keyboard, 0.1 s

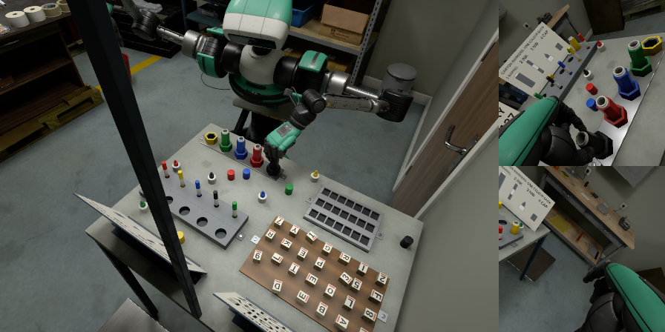R -442 470 915, 0 100 0, -45 0 -89, 63, tips 15 -7 124, 15 99 125, 6 44 74, -10 40 66, -22 39 60. L 106 695 668, 2 100 0, 88 -1 47, 13, tips 15 -26 125, 16 -64 126, 7 -45 62, -10 -43 56, -22 -42 50. Base. Camera 1639, 2 75 67, 100 -3 0

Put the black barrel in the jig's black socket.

R> d8 f3 s16 e2 x16 thumb 0 5 0 index 0 -5 0 L> r2 z2 thumb 0 2 0
